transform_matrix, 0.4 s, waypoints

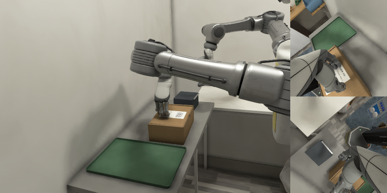R 557 -307 218, 76 34 -56, -57 -5 -82, 104, tips 9 -10 133, 25 113 135, 7 112 135, -12 113 131. L 624 -86 115, 5 -45 -89, 13 -88 45, 52, tips 13 -16 135, 25 -83 135, 7 -86 135, -11 -86 131. Base. Camera 153 867 565, 48 -81 -34, -87 -48 -9
right matrix: 0.305 -0.573 0.761 0.557 -0.940 -0.055 0.336 -0.307 -0.150 -0.818 -0.555 0.218; gripper: 0.104; thumb: 0.009 -0.010 0.133; index: 0.025 0.113 0.135; middle: 0.007 0.112 0.135; ring: -0.012 0.113 0.131
left matrix: 0.991 0.126 0.048 0.624 0.134 -0.884 -0.448 -0.086 -0.014 0.451 -0.893 0.115; gripper: 0.052; thumb: 0.013 -0.016 0.135; index: 0.025 -0.083 0.135; middle: 0.007 -0.086 0.135; ring: -0.011 -0.086 0.131
base: 0.000 0.000 0.000

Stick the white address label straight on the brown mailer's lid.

right matrix: 0.305 -0.571 0.762 0.558 -0.941 -0.055 0.335 -0.308 -0.150 -0.819 -0.554 0.218; index: 0.025 0.112 0.135; middle: 0.007 0.113 0.135; ring: -0.011 0.113 0.131
left matrix: 0.991 0.126 0.048 0.625 0.134 -0.884 -0.449 -0.085 -0.014 0.451 -0.892 0.114; gripper: 0.058; thumb: 0.013 -0.015 0.134; index: 0.025 -0.095 0.135; middle: 0.007 -0.085 0.135
